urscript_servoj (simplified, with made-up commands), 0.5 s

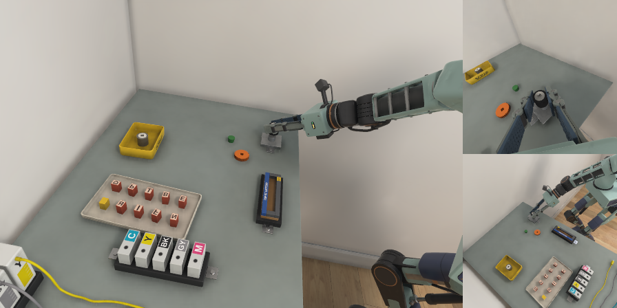R joints -65 51 -66 129 149 39 68, 621 71 861, 82 2 -57, 3 -100 0, 29. Torso joints 244. Base. Camera 254 765 1364, 46 -63 -63, -75 -65 10
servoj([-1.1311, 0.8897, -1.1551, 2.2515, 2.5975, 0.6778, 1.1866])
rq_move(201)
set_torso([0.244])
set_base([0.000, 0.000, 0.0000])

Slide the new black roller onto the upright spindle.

servoj([-1.1191, 0.9208, -1.1371, 2.2485, 2.6263, 0.6982, 1.1821])
rq_move(255)
